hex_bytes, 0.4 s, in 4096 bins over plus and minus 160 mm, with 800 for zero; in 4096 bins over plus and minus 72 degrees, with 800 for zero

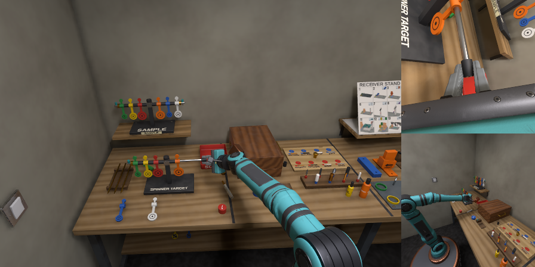R -10 776 1026, -66 38 65, -1 -87 50, 19. Base. Camera 939, -2 52 86, 100 4 0

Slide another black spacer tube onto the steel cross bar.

8547FB84C800800800FFF800800800
